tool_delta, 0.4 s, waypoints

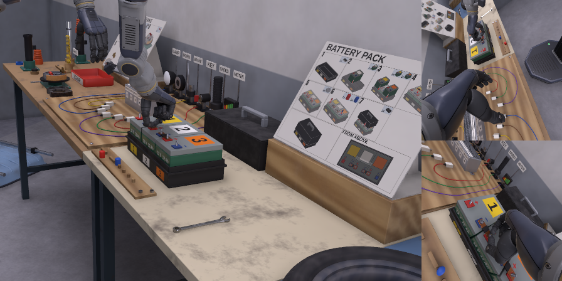R -134 430 1340, 0 100 0, 52 0 85, 0, tips 17 35 106, 19 55 108, 7 45 62, -10 42 56, -21 41 51. L -394 282 1646, -19 97 18, -69 -26 67, 85, tips 15 3 124, 21 -97 125, 4 -97 125, -12 -98 122, -27 -94 107. Base. Camera 534, 2 32 95, 100 -6 0

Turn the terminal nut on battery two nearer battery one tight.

R502497502500501583500t501505498i501494496m500500500r499500501l501499501 L500500500500500500501t500500499i500500500m500500500r500500500l499497499 B500500500
